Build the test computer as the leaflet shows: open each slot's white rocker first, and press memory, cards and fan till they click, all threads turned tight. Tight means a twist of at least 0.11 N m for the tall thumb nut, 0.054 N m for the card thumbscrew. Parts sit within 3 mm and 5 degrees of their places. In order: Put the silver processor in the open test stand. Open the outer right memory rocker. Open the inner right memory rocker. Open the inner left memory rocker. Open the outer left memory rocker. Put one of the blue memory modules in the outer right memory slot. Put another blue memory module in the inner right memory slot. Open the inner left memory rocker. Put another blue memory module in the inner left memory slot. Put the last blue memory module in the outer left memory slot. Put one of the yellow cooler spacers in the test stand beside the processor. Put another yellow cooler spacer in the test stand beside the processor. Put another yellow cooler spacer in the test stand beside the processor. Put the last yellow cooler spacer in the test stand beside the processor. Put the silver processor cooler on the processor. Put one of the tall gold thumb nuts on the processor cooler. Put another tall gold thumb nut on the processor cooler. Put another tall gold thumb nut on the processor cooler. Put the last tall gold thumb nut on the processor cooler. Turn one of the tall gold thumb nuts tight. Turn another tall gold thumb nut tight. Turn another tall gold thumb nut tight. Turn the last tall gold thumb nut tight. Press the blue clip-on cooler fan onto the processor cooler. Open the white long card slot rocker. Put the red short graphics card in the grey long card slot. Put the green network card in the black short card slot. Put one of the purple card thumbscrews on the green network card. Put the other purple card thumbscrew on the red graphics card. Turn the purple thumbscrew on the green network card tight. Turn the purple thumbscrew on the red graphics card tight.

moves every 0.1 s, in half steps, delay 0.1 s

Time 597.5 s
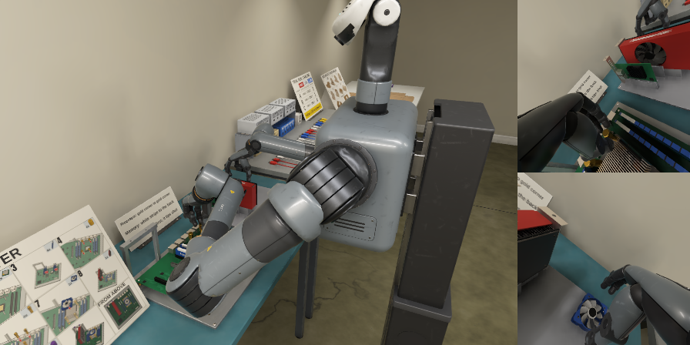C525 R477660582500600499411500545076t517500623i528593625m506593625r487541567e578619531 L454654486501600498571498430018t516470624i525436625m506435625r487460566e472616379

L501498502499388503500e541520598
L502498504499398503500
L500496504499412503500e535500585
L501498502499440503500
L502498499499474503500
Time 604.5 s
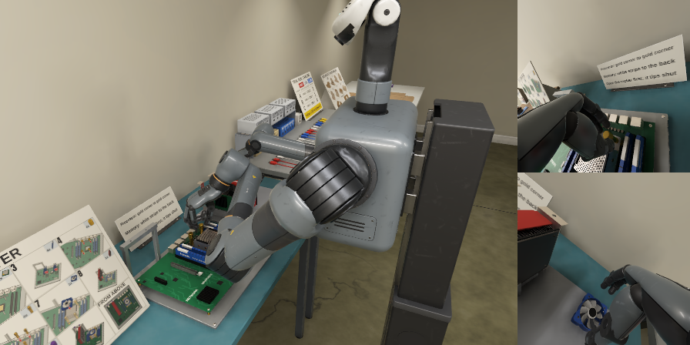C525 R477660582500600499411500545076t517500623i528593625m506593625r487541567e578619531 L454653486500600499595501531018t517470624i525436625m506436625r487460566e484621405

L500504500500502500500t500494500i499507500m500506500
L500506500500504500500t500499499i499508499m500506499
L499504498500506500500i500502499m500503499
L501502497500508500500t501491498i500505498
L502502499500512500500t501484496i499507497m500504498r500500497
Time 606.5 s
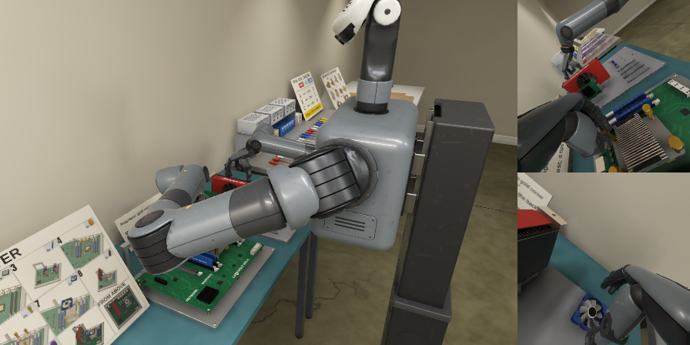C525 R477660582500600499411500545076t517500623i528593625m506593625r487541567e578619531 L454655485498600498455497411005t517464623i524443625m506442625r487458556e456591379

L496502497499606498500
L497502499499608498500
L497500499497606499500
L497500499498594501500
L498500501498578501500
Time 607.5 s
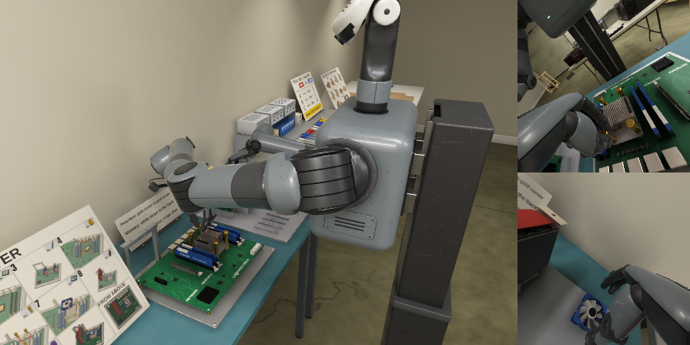C525 R477660582500600499411500545076t517500623i528593625m506593625r487541567e578619531 L453654485499600499403500524005t517464623i524443625m506442625r487458556e464586418

Lt500496499i500502499m500502499
L499500498500496500500t500501500i500499500m500499500r500501500
L499498498500492500500t500501500i500499500m500499500
L501496497500490500500t500502500i500498500m500498500
L502496499500484500500t500502500i500498500m500498500
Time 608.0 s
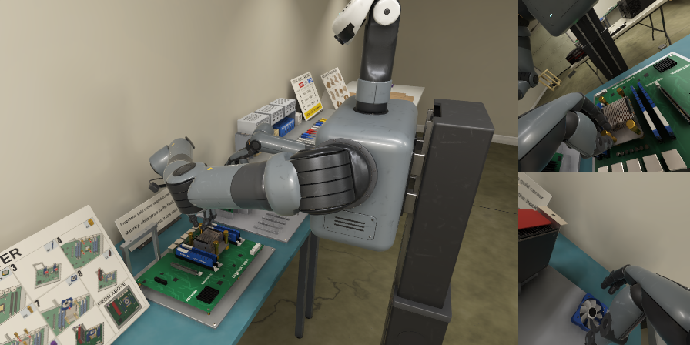C525 R477660582500600499411500545076t517500623i528593625m506593625r487541567e578619531 L453654485499600499402500520009t516466624i524442625m506440625r487458556e464586417

L500496500500470500500t501505500i501493500m500495500r500500502e484500468
L500498500501440502500t501504500i501495500r500501505
L502500499501410502500t500502500m500498500r500502506
L503500496502394499500r500502506e471518385
L501498497502392499500r500500505
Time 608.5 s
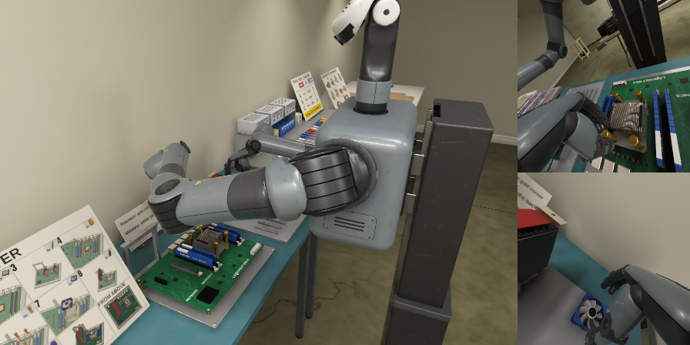C525 R477660582500600499411501545076t517500623i528593625m506593625r487541567e578619531 L453654485498600498406498467018t517471624i525436625m506435625r487460562e458589403

L502500499502396499500r500500504
L503500501503400501500
L505500502503404501500r500500501e508518425
L505500502503406501500e520540441
L504498503503406501500
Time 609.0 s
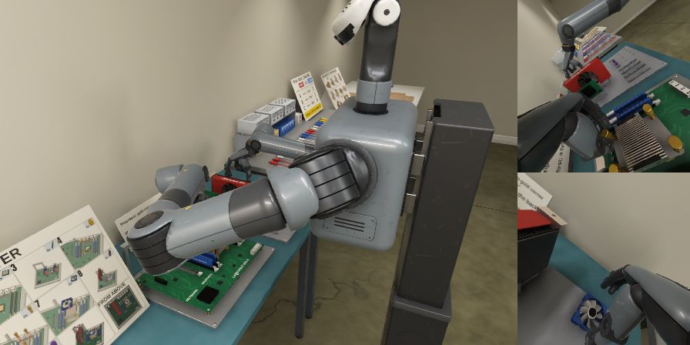C525 R477660582500600499411501545076t517500623i528593625m506593625r487541567e578619531 L454654485499600497473497404018t516470624i525436625m506436625r487460566e456591377

L502498504503404501500
L502498504504400503500
L500500504502396504500
L500500504501394502500
L500498504501392502500
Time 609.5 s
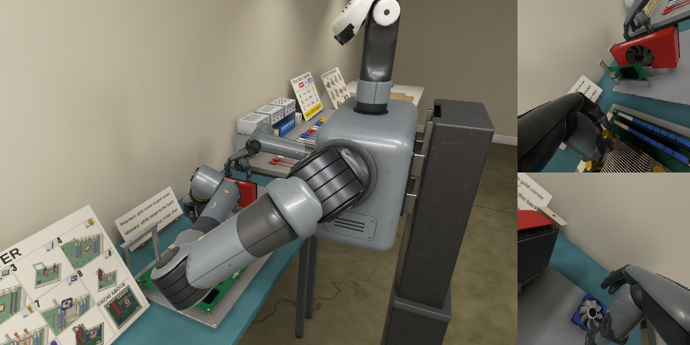C525 R477660582500600499411500545076t517500623i528593625m506593625r487541567e578619531 L454654486501600498562498421018t516470624i525436625m506436625r487460566e465608375

L499498503499392503500
L499500503499392503500e537526593
L501498502499396503500
L501498502497410504500
L503500501496432502500
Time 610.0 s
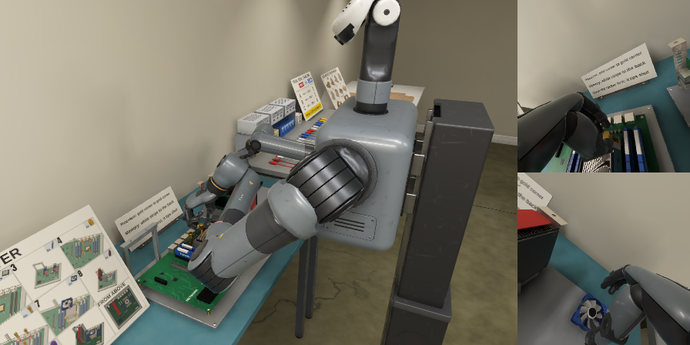C525 R477660582500600499411500545076t517500623i528593625m506593625r487541567e578619531 L454653486501600500600499507018t516470624i525436625m506436625r487460566e477618396

L502498499498464501500
hold
L499500498
hold
Lt500495500i499506500m500505500
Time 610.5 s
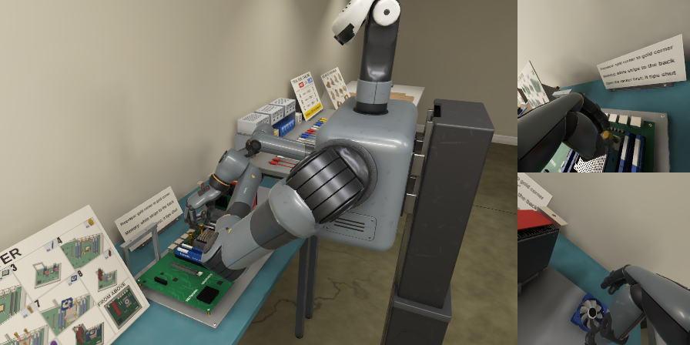C525 R477660582500600499411500545076t517500623i528593625m506593625r487541567e578619531 L454653486500600499595500530018t516470624i525436625m506436625r487460566e482620405

L501502502
L500504500t500495500i499507500m500506500e495496498
L500504500500502500500t500499500i499507500m500506500
L499504498500504500500i500502500m500506500
L500504500500508500500t501496499i500503499m500501499
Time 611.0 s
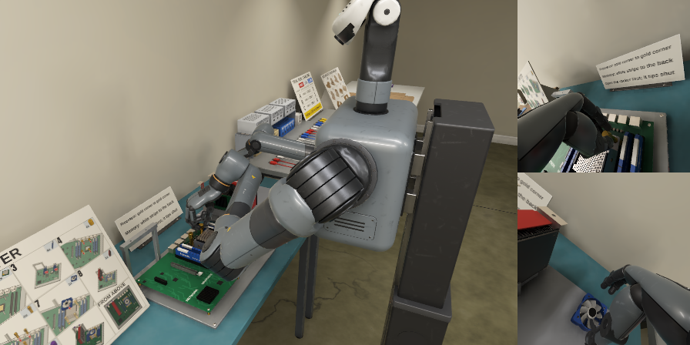C525 R477660582500600499411500545076t517500623i528593625m506593625r487541567e578619531 L454654487500600499596500529008t516467624i524443626m506443625r487460566e481619405

L502502499500512500500t501489497i500505498m500502498r500500498
L502502499500518500500t502483495i499508497m500504497r500500497
L500502500500538500500t501485495m500505497
L499502498500570500500r500500497
L501500497500596500500t502485495i499509496m500506497r500500497e452478410
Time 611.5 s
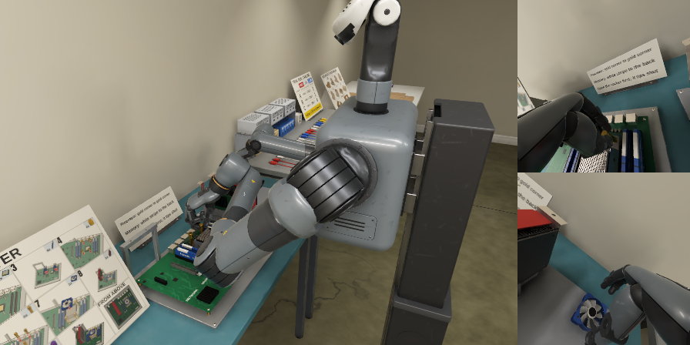C525 R477660582500600499411500545076t517500623i528593625m506593625r487541567e578619531 L454654487500600498600500504005t516465623i524443625m506443624r487460564e479619400

L501500497500606500500t502484495
L498502496499608498500r500500497e454456411
L500500496499608498500
L498502496501608497500
L498502496501608497500t502486495m500507497r500499498e456428459
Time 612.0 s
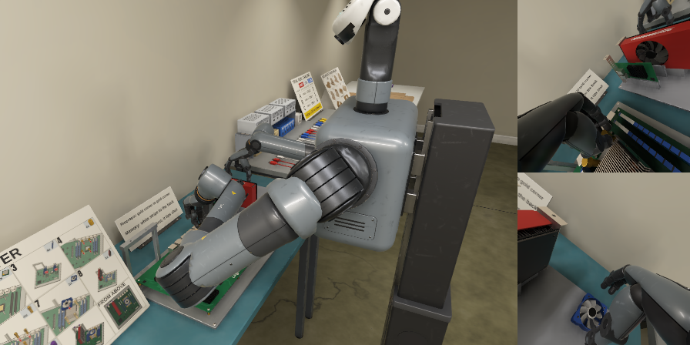C525 R477660582500600499411500545076t517500623i528593625m506593625r487541567e578619531 L454655486499600498558499418005t516464623i524442625m506442624r487460559e466609377

L498502496502604499500
L496502497499596498500
L496502497499590498500r500499499
L496502497499590498500
L496502497499590498500
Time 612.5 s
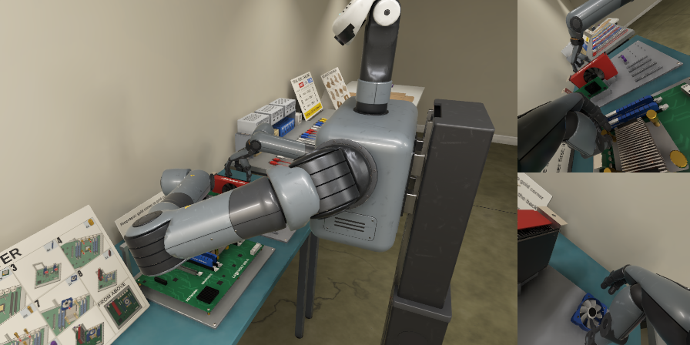C525 R477660582500600499411500545076t517500623i528593625m506593625r487541567e578620531 L454655485499600498469498405005t516464623i524442625m506442624r487458557e456590375

L496500497499594498500
L497500499499600498500
L497500499499606498500
L497500499497608499500
L497500499497602499500
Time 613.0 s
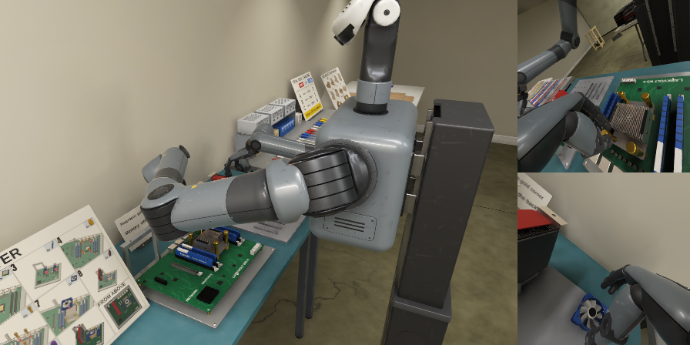C525 R477660582500600499411500545076t517500623i528593625m506593625r487541567e578620531 L453655485499600500405499468005t516464623i524442625m506442624r487458557e457588397

L497500499498588501500
L499498498498560501500
L499498498498528501500
hold
hold
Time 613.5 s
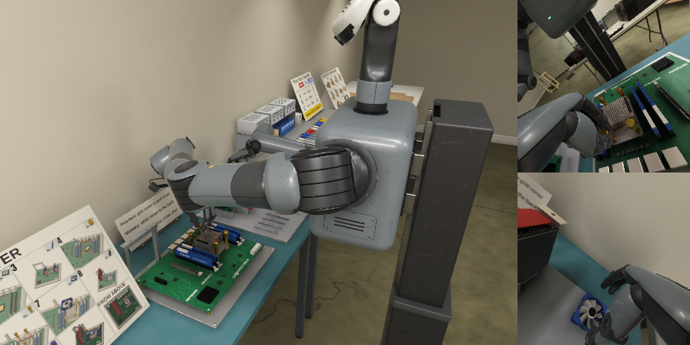C525 R477660582500600499411501545076t517500623i528593625m506593625r487541567e578620531 L453654485500600499403500525005t516464623i524443625m506443624r487458557e464585418

hold
L499500498500496500500t501493498i500505499m500504499
Lt501500500i500501500m500501500
L501498497501492502500t500501500i500499500m500499500e490496489
L501496497501488502500t500501500i500498500m500498500e487494482
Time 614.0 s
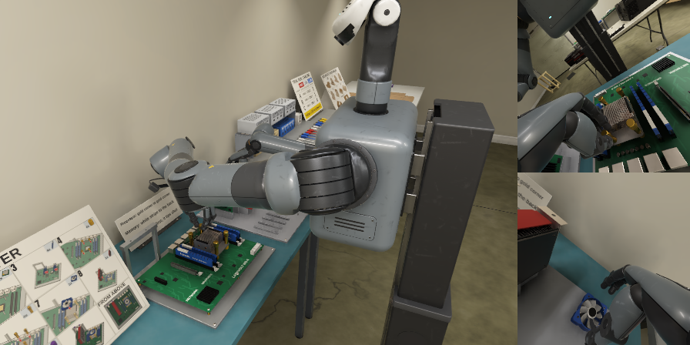C525 R477660582500600499411500545076t517500623i528593625m506593625r487541567e578620531 L453654485500600499403500523007t516466624i524442625m506442625r487458557e465585418

L499496498500482500500t500501500i500497500m500497500
L500496500500470500500t500502500i500497500m500497500
L502496499500438500500t500504500i500495500m500496499r500501503
L502498499502408499500r500501505
L501500497503396501500m500498500r500502506e469512382
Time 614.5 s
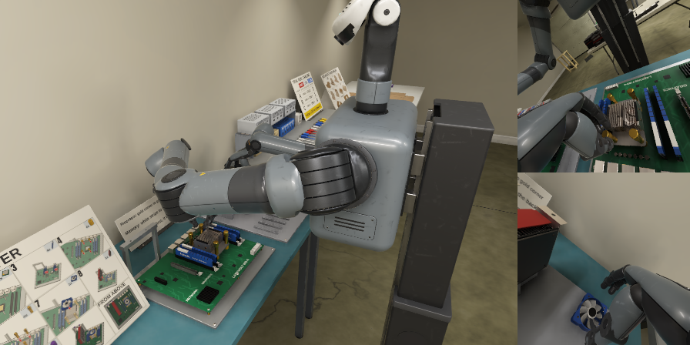C525 R477660582500600499411501545076t517500623i528593625m506593625r487541567e578619531 L453654485499600498401499485016t516469624i525437625m506437624r487459559e460586409

L501500497503394501500t501501500r500501506
L504500498502398499500
L504500500502402499500i500500499r500500503
L505500502502406499500
L505500502503410501500e514530442
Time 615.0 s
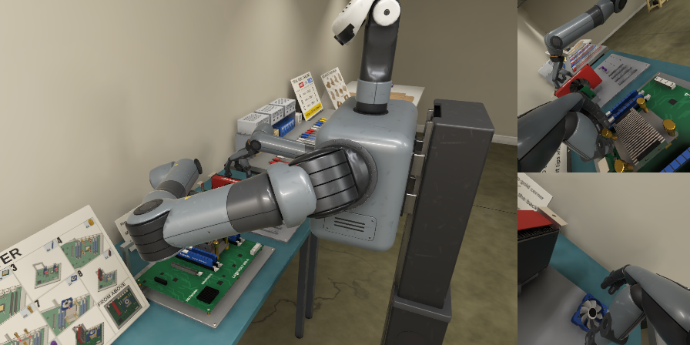C525 R477660582500600499411500545076t517500623i528593625m506593625r487541567e578619531 L453654485499600497455497411018t517471624i525436625m506436625r487460566e455588382

L504500503503410501500
L504498503504406500500
L504498503503402501500
L504500505501396502500
L500498504502392504500
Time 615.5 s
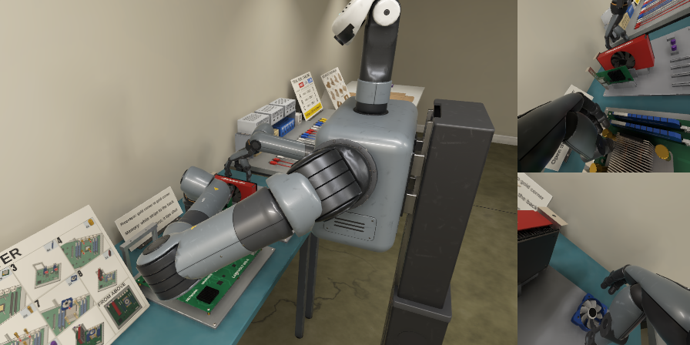C525 R477660582500600499411500545076t517500623i528593625m506593625r487541567e578619531 L454654485501600497541497409018t517471624i525436624m506436625r487460566e461600373

L500498504502392504500
L500498504501392502500
L500498504499392503500e534530592
L501500502499396503500
L501498502499408503500
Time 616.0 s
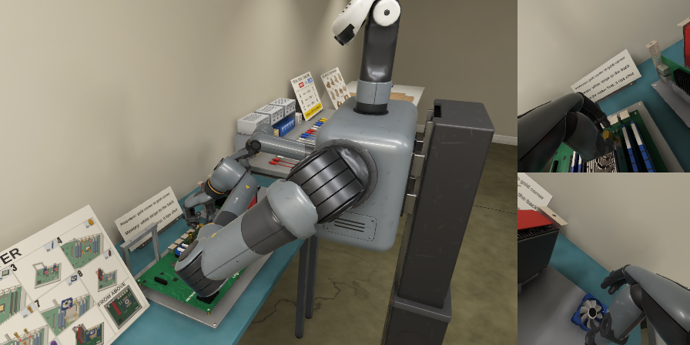C525 R477660582500600499411500545076t517500623i528593625m506593625r487541567e578620531 L454653486500600499599500486018t517471624i525436624m506436625r487460566e472615390

L503498501498424501500e538508573
L503500501498458501500
L500500500498486501500
hold
hold
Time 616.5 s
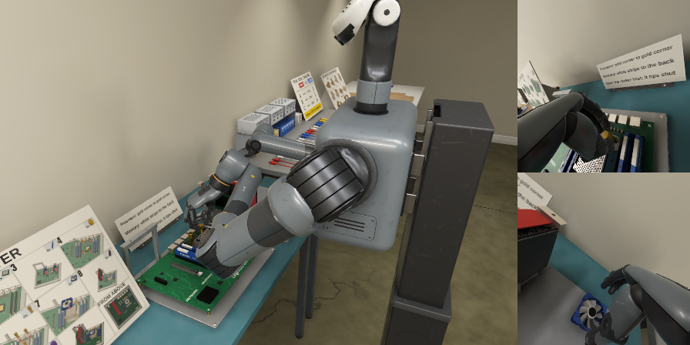C525 R477660582500600499411500545076t517500623i528593625m506593625r487541567e578620531 L454653486500600499595500531018t517471624i525436624m506436625r487460566e479617404

Lt500497500i500502500m500504500
L503502501t500495500i500504500m500505500
L500504500501502502500m500505500
L500504500500504500500t500496500i500504500m500506500
L499502498500506500500t500501500i500504500m500505500
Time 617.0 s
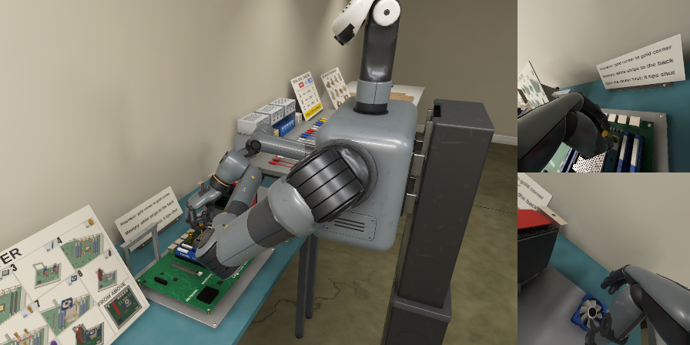C525 R477660582500600499411500545076t517500623i528593625m506593625r487541567e578620531 L454654487499600499596501529011t517467624i525439624m506441625r487460566e479617404

L499502498500510500500t500501500m500501500
L500502500500518500500i500504500
L502500499500530500500t500495499i500501500m500503499
L502500499500560500500t501489497i500503498m500506497r500499498
L502500499500590500500t501484495i500506497m500509496r500500497e453476416
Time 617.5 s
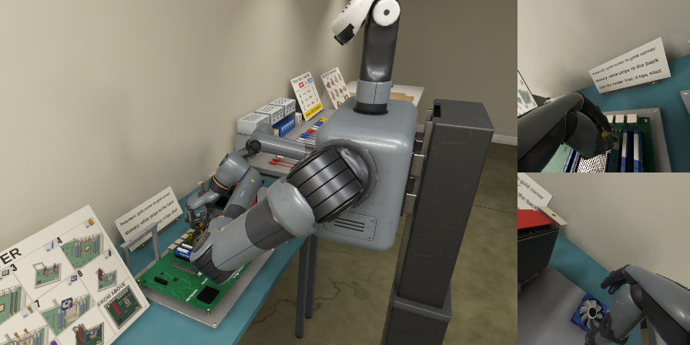C525 R477660582500600499411500545076t517500623i528593625m506593625r487541567e578620531 L454654486499600498600501509008t517467624i524442625m506443625r487460566e477617400

L501500497502604499500
L501500497501608497500t501485495i499507498r500500497
L501500497499608498500r500500497e459448420
L501500497500608500500t500487496r500500497
L499500498501608497500r500500497
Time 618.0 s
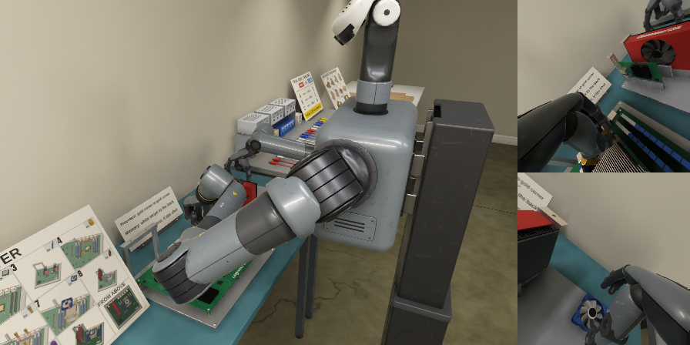C525 R477660582500600499411500545076t517500623i528593625m506593625r487541567e578620531 L454655486499600498563499422005t518465623i524442624m506444625r487460562e465608378

L498500496501606497500
L498500496501596497500t499487495m500509496r500499497
L498500496499586498500
L496500497499582498500
L496500497499584498500r500499499
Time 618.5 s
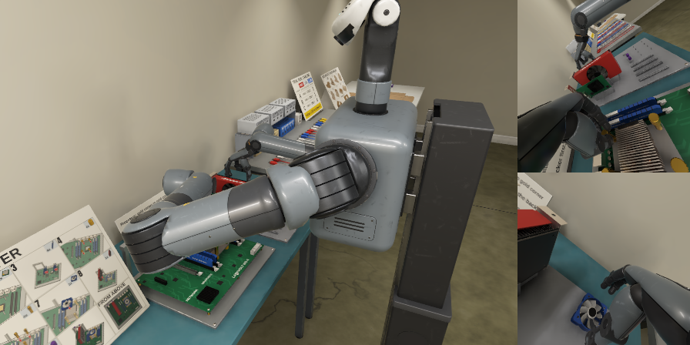C525 R477660582500600499411500545076t517500623i528593625m506593625r487541567e578620531 L454655485499600498476498403005t518465623i524442624m506444625r487459558e455588375

L496500497499586498500
L496500497499594498500
L496500497499602498500
L497500499497608499500
L497498499498608501500e530484621
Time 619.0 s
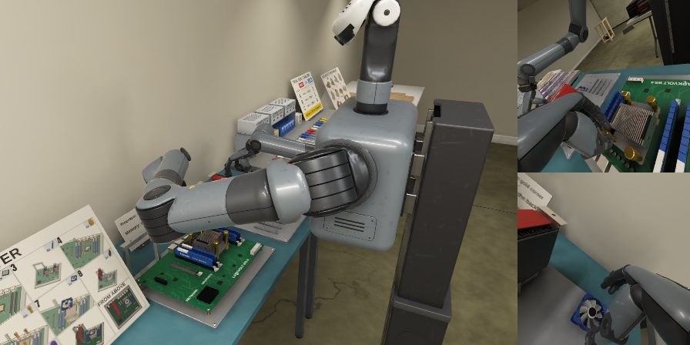C525 R477660582500600499411500545076t517500623i528593625m506593625r487541567e578620531 L453655485500600500410499457005t518464623i524442624m506443625r487458557e456587393

L497498499498596501500
L499498498498578501500
L499498498498546501500
L499498498498518501500
hold
